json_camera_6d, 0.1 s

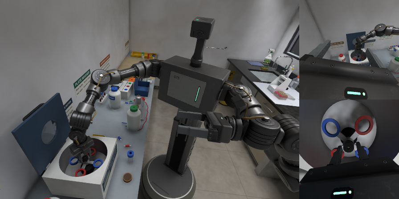R -364 328 862, -7 83 56, 66 -38 65, 43. L 96 64 450, -98 -11 17, 19 -23 95, 110. Base. Camera 940, 7 -83 -56
{"right": {"position": [-0.364, 0.328, 0.862], "rotation": [-0.750, -0.414, 0.516, 0.658, -0.382, 0.649], "gripper": 0.043}, "left": {"position": [0.096, 0.064, 0.450], "rotation": [0.068, -0.966, -0.249, 0.192, -0.233, 0.954], "gripper": 0.110}, "base": [0.000, 0.000, 0.000]}

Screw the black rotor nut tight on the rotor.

{"right": {"position": [-0.365, 0.328, 0.863], "rotation": [-0.972, -0.185, 0.146, 0.224, -0.532, 0.817], "gripper": 0.043}, "left": {"position": [0.095, 0.064, 0.450], "rotation": [0.068, -0.966, -0.249, 0.192, -0.232, 0.954], "gripper": 0.110}, "base": [0.000, 0.000, 0.000]}
